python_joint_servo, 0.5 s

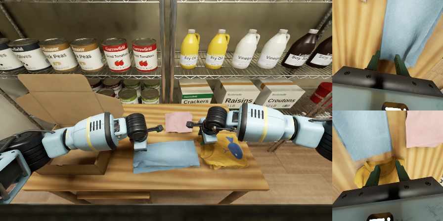R joints 84 39 -97 102 -119 70 -26, 476 -179 889, 24 2 -97, 97 9 24, 43. L joints 71 30 -84 104 50 -85 -11, 446 110 885, 24 2 -97, -97 -8 -24, 40. Torso joints 509. Base. Head 0 44. Camera 106 0 1439, 72 0 -69, 0 -100 0
right.servo_j([1.461, 0.689, -1.693, 1.781, -2.075, 1.215, -0.456])
right.gripper.move(0.043)
left.servo_j([1.244, 0.519, -1.462, 1.813, 0.881, -1.488, -0.192])
left.gripper.move(0.040)
torso.move(0.509)
base.move(0.000, 0.000, 0.000)
head.move(0.001, 0.763)

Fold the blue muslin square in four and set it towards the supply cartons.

right.servo_j([1.457, 0.664, -1.679, 1.751, -2.056, 1.234, -0.409])
left.servo_j([1.229, 0.518, -1.451, 1.832, 0.871, -1.501, -0.127])
head.move(0.001, 0.767)
